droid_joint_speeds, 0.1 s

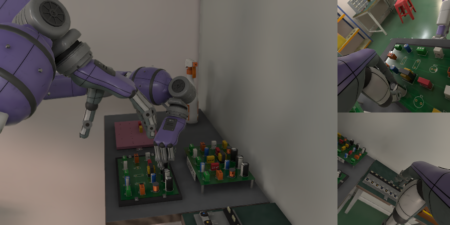R joints 156 65 -71 120 -88 101 -126, 457 -238 285, 0 0 -100, 100 0 0, 96, tips 15 -12 123, 21 106 124, 4 106 125, -13 107 122. L joints 126 21 -87 59 125 -87 -85, 582 42 42, 0 -2 -100, 53 85 -2, 5, tips 15 -33 123, 16 -61 125, 7 -45 63, -10 -43 56. Torso joints 224. Base. Camera 467 -822 546, 14 92 -37, 99 -15 -1

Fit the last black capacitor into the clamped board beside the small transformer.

[-0.01, 0.00, 0.00, -0.01, -0.01, 0.00, -0.01, 0.00, 0.000, 0.000, 0.000, 0.000, 0.000, 0.000, 0.000, 0.000, 0.000, 0.000, 0.000, 0.000, -0.04, -0.04, 0.00, -0.09, -0.02, 0.00, -0.06, 1.00, 0.000, 0.000, 0.000, 0.000, 0.000, 0.000, 0.000, 0.000, 0.000, 0.000, 0.000, 0.000, 0.000, 0.000, 0.000, 0.00]
